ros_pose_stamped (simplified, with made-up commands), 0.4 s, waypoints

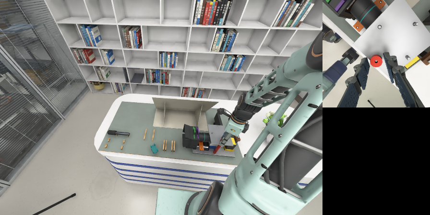R 374 -159 185, 0 -1 -100, 87 -49 0, 35. Base. Camera 0 144 788, 69 7 -72, 11 -99 0
pose: {position: {x: 0.3742, y: -0.1591, z: 0.1850}, orientation: {x: 0.862, y: 0.507, z: -0.004, w: 0.001}}
gripper: {position: 0.0353}
base: {forward: 0.0000, left: 0.0000, turn_left: 0.000}

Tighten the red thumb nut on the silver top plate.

pose: {position: {x: 0.3732, y: -0.1592, z: 0.1850}, orientation: {x: 0.581, y: 0.814, z: -0.002, w: 0.003}}
base: {forward: 0.0000, left: 0.0002, turn_left: 0.000}
